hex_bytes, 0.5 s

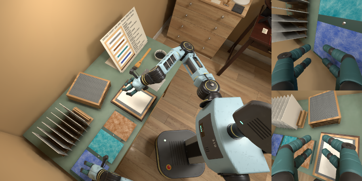R -19 801 417, -67 74 1, 32 28 90, 24, tips 18 -20 131, 19 20 131, -19 20 131, -19 -20 131. L -227 954 11, -69 67 27, 62 74 -24, 26, tips 18 21 131, 19 -21 131, -19 -21 131, -19 21 131. Base. Camera 1853, 3 89 45, 100 -4 0

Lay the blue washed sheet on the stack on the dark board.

800800800800800800C8A80080080080080080080080080080080080081396F9537E880F823C4C800800800800800800800800800800800800800800800
